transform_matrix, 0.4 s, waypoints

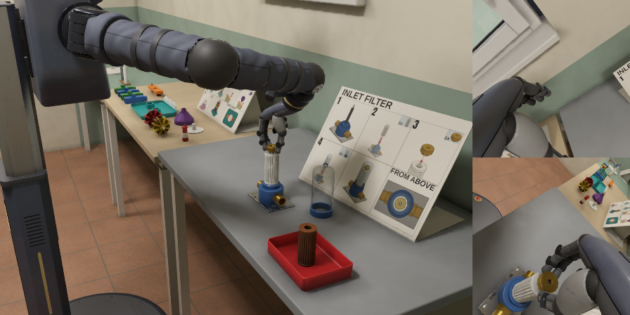R 467 -340 158, -1 -1 -100, -15 99 -1, 22, tips 14 27 124, 24 64 125, 6 64 125, -10 41 57, -22 41 51. L 555 -94 595, 0 0 -100, -100 0 0, 96, tips 15 12 123, 21 -106 124, 4 -106 125, -13 -107 122, -28 -104 102. Camera -172 -1296 595, 45 81 -38, 87 -49 -1
right matrix: -0.988 -0.153 -0.006 0.467 -0.153 0.988 -0.008 -0.340 0.007 -0.007 -1.000 0.158; gripper: 0.022; thumb: 0.014 0.027 0.124; index: 0.024 0.064 0.125; middle: 0.006 0.064 0.125; ring: -0.010 0.041 0.057; little: -0.022 0.041 0.051
left matrix: 0.000 -1.000 -0.001 0.555 -1.000 0.000 0.000 -0.094 0.000 0.001 -1.000 0.595; gripper: 0.096; thumb: 0.015 0.012 0.123; index: 0.021 -0.106 0.124; middle: 0.004 -0.106 0.125; ring: -0.013 -0.107 0.122; little: -0.028 -0.104 0.102

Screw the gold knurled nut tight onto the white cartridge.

right matrix: -0.810 0.586 -0.001 0.466 0.586 0.810 -0.001 -0.340 0.000 -0.002 -1.000 0.158; gripper: 0.006; thumb: 0.019 0.047 0.118; index: 0.022 0.052 0.121; middle: 0.006 0.056 0.122; ring: -0.010 0.043 0.056; little: -0.021 0.041 0.051
left matrix: 0.000 -1.000 0.000 0.554 -1.000 0.000 -0.001 -0.094 0.001 0.000 -1.000 0.595
